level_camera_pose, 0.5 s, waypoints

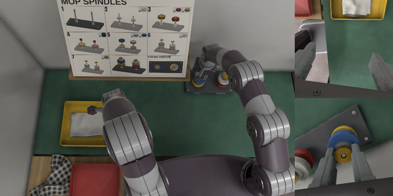R 249 1170 514, 1 100 0, -95 1 33, 28. L -100 978 245, 0 100 -1, 19 1 98, 93. Base. Camera 1287, 0 95 32, 100 1 0
R562792379501600500405501533028 L475744311500600499519501598093 B500500500

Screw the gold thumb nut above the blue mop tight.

R562792379501600500409501542000
